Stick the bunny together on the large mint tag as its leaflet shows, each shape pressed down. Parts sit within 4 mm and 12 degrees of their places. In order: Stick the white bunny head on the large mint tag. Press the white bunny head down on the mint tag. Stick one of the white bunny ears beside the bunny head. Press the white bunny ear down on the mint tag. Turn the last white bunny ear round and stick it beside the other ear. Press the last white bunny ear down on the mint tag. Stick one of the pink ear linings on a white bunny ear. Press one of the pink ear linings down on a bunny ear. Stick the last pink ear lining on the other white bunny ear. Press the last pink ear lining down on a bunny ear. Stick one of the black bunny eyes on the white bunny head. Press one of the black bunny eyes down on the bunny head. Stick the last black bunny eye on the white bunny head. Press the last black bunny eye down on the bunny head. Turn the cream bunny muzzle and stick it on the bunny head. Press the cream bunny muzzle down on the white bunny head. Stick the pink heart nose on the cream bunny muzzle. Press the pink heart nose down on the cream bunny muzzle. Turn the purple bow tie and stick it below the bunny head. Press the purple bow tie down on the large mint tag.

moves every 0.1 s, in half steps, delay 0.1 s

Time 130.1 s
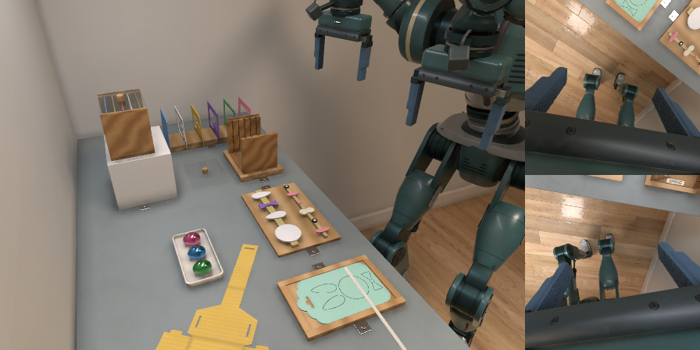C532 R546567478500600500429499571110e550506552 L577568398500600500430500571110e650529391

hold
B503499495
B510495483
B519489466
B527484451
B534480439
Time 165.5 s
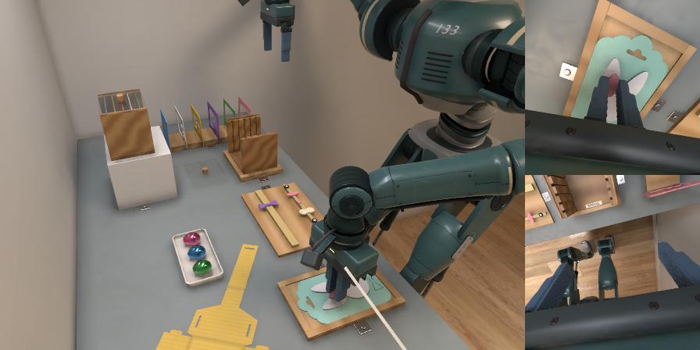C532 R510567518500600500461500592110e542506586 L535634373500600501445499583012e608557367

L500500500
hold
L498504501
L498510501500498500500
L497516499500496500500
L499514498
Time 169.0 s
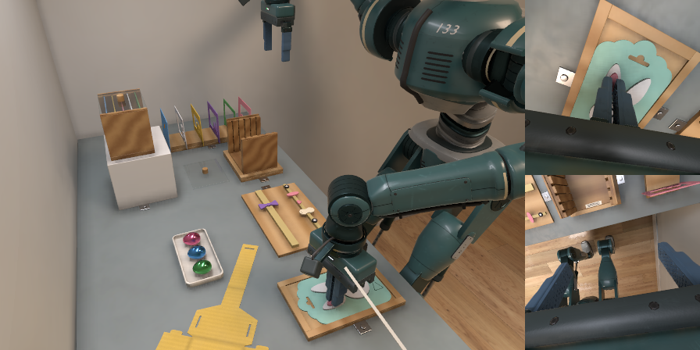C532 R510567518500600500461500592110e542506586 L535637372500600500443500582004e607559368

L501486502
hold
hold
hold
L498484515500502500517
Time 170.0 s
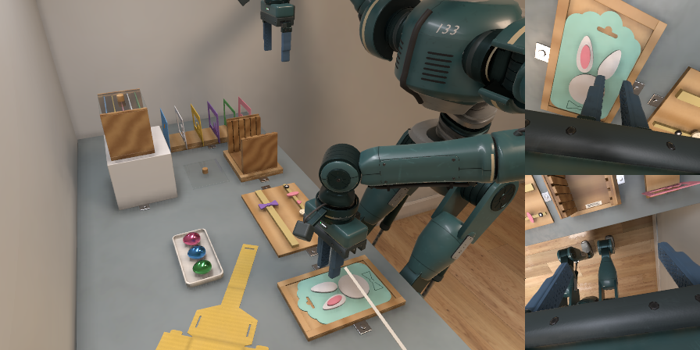C532 R510567518500600500461499592110e542506586 L533630386500600500447499585021e605556368

L482500606500508500500
L482500606500508500500
L481500604500508500500
L481500604500506500500
L481500604500506500500
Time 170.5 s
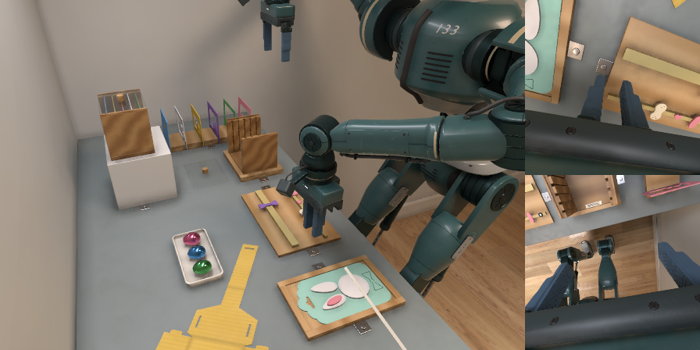C532 R510567518500600501461499592110e542506586 L528630413500600500453500588021e592556375

L482500603500508500500
L482500603500508500500
L482502603500508500500
L483502596503506501500
L485504585503506501500
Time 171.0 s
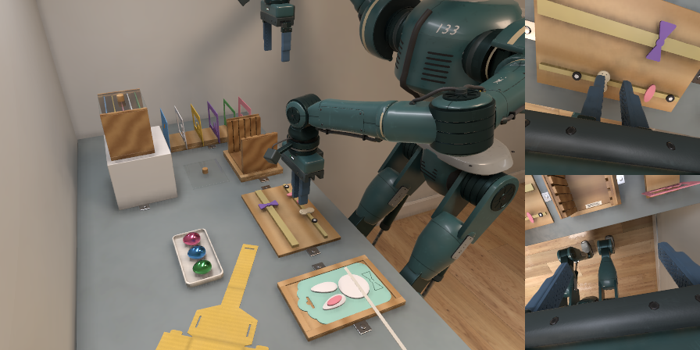C532 R510567518500600501461499592110e542506586 L524630438500600499458501591021e576557388

L488510567500504500500
L492516548500504500500
L495512527
hold
hold
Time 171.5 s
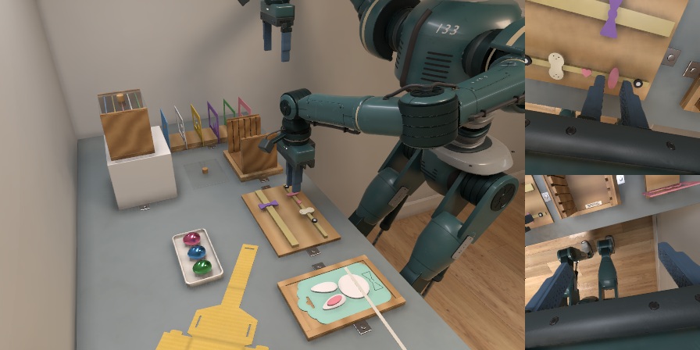C532 R510567518500600500461499592110e542506586 L521632454500600500461500592021e568560398

hold
L499508498
L499518498
L499520498
L500516500
L501512502
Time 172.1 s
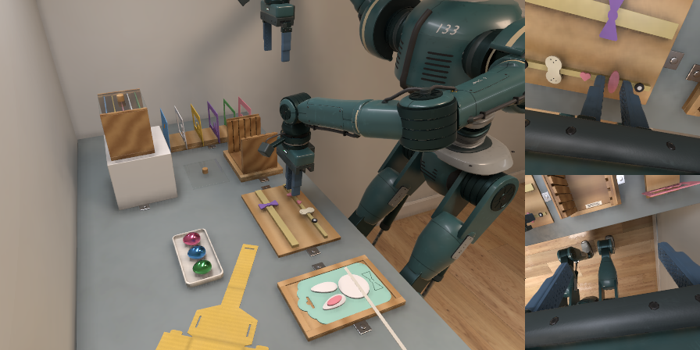C532 R510567518500600500461500592110e542506586 L521635454500600500461500592021e568561398

L500510500
hold
hold
hold
L500500500500500500488
hold
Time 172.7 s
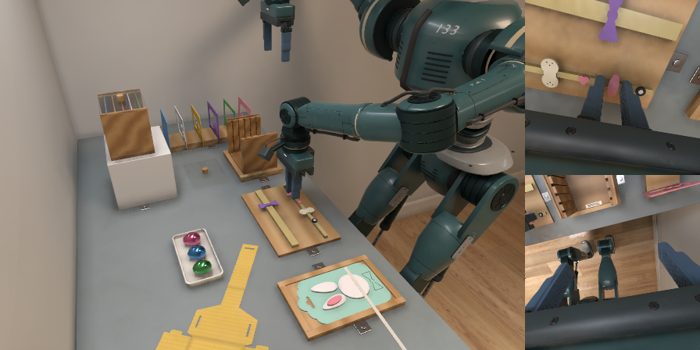C532 R510567518500600500461500592110e542506586 L521637454500600500461500592021e568562399

hold
hold
hold
hold
L500490500
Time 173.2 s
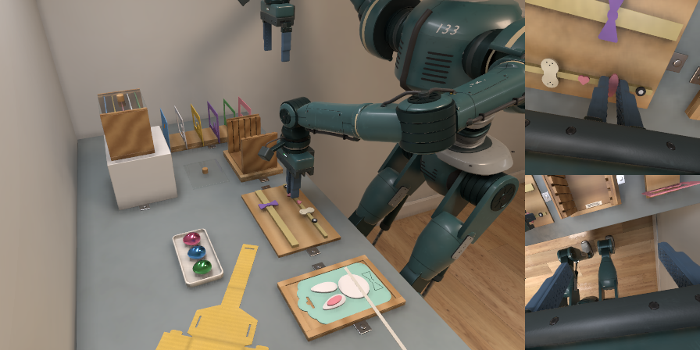C532 R510567518500600500461500592110e542506586 L521637454500600500461500592012e568562399

L500476500
L502466485500502500500e506474487
L507468462500504500500
L509476435500504500500
L513490416500506500500
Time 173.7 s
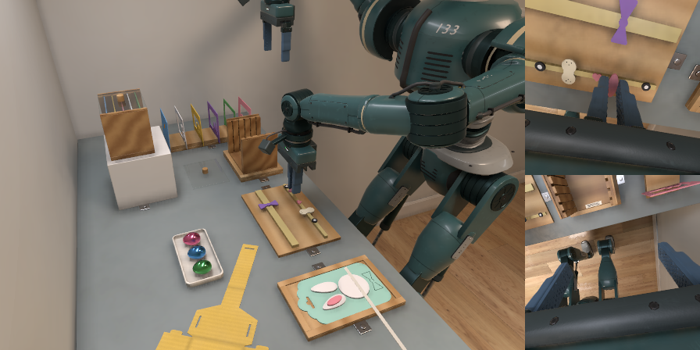C532 R510567518500600500461500592110e542506586 L521631450499600500463500593012e570558395

L515496403500508500500
L516500398499508498500
L515500396499506498500
L515502396500506500500
L516502395500508500500
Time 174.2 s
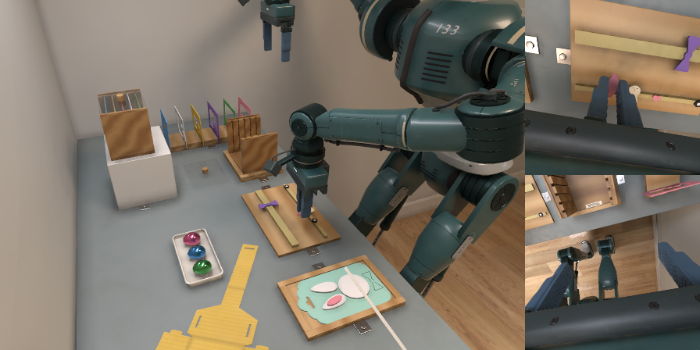C532 R510567518500600500461500592110e542506586 L525630422500600500469500595012e583556381

L518500397500508500500
L516500398500508500500
L515500396498508501500
L514504402497506499500e539496480
L513506412499506498500e531494485
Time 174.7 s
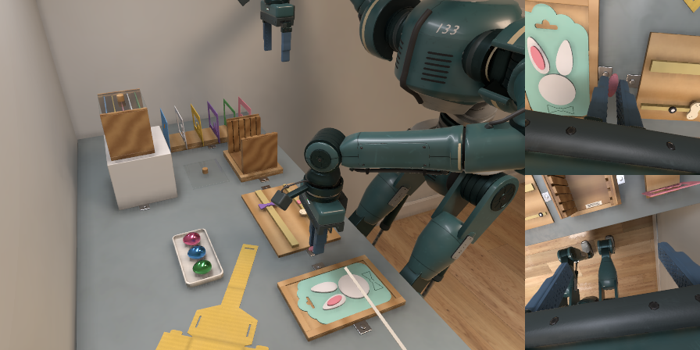C532 R510567518500600500461500592110e542506586 L529630395499600500476499597012e598556372

L512514429
L508522445500504500500
L505520466
L502512485
hold
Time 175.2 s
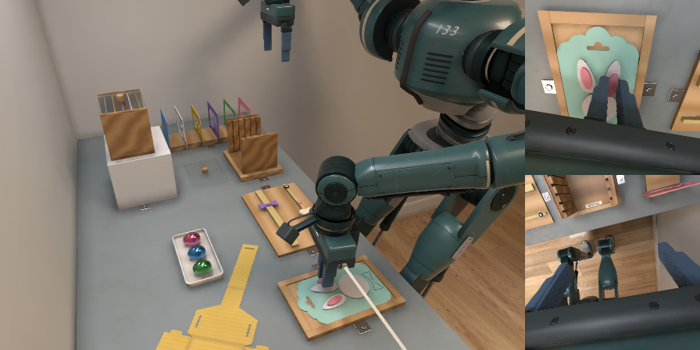C532 R510566518500600500461499592110e542507586 L532634380500600501479499598012e603557369

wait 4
L499498503
hold
hold
hold
L500508500
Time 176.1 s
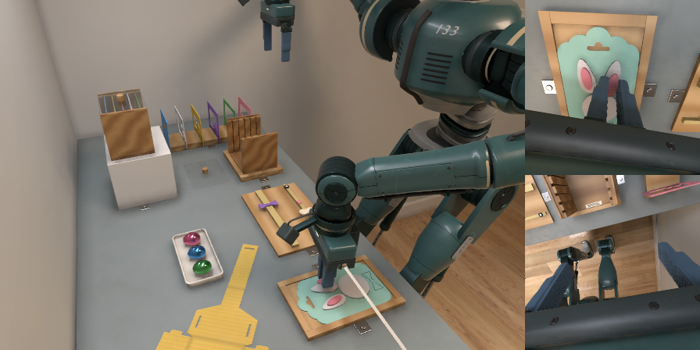C532 R510567518500600500461499592110e542507586 L532634380500600500479500598012e603557369

L500516500
L500518500
L500514500
L500510500
L499506498
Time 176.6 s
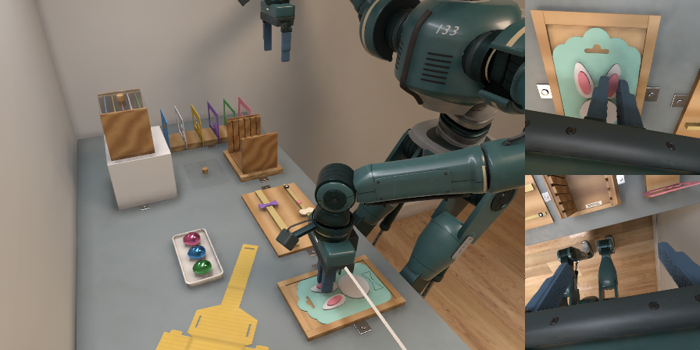C532 R510567518500600500461499592110e542507586 L532637380500600500479500598012e603559369

hold
L500502500
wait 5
L502502499
hold
hold
L502502499500498500510
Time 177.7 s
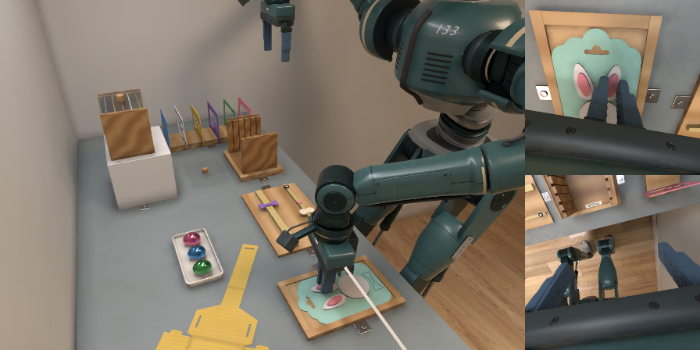C532 R510567518500600500461500592110e542507586 L532638380499600500479500598012e603559369

L500502500500498500506
hold
hold
L499498498
L499492498
L500488500
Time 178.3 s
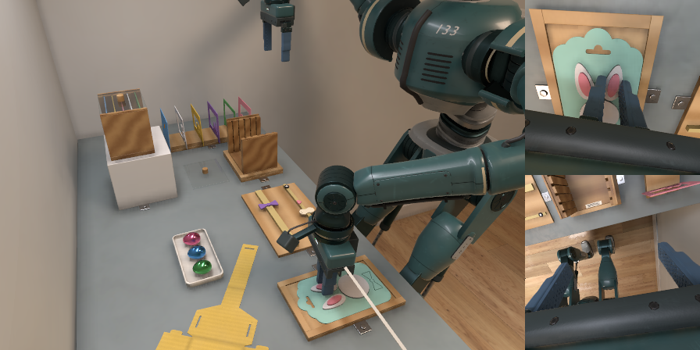C532 R510567518500600500461500592110e542507586 L532638380500600500478500598018e603559369

hold
hold
hold
L500500500500500500489
hold
hold
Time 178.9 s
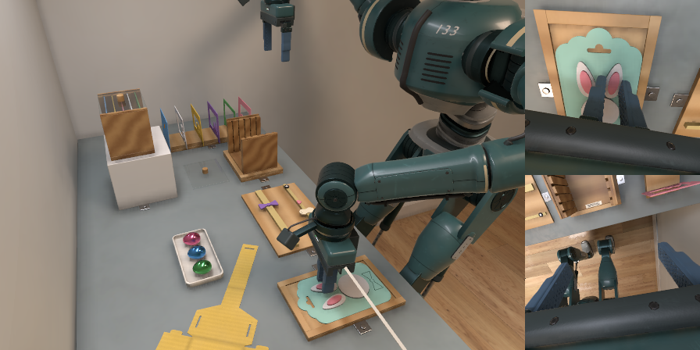C532 R510567518500600500461500592110e542507586 L532637380500600500478500598017e603559369

hold
L500502500
L500506500
L500510500
L500510500
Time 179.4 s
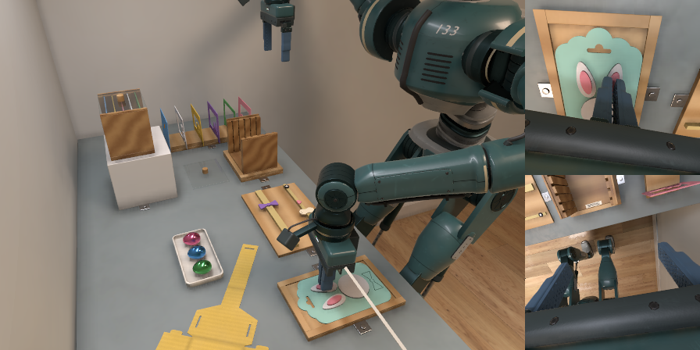C532 R510567518500600500461500592110e542507586 L532637380499600500478500598004e603559369

L502510499
hold
L502508499
L502498499
L502486499
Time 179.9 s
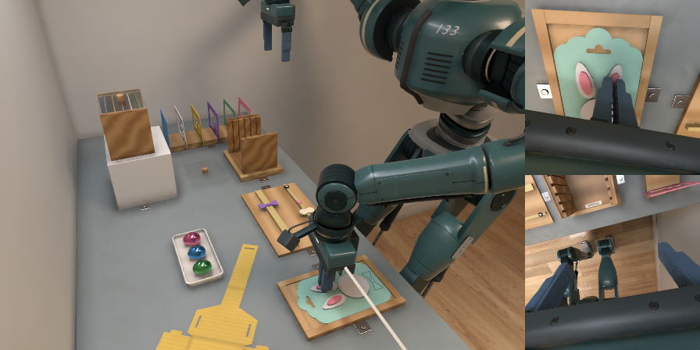C532 R510567518500600500461500592110e542507586 L532637380499600500478500598004e603559369

L500484500
L498490501
hold
hold
L498484515500500500517
L495470534500498500500
